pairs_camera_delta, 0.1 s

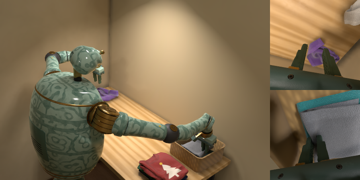R 400 343 1635, 9 84 54, -69 -34 64, 10. L -270 -66 2070, 2 83 56, -76 -35 55, 34. Base. Camera 1041, 6 -91 -42

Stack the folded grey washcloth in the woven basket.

R: position x=-1 y=+3 z=-2 rotation rx=-0.7 ry=+0.0 rz=-0.1 grip=-5 | L: position x=+0 y=+0 z=+0 | base forward=+0 left=+0 turn_left=+0.0
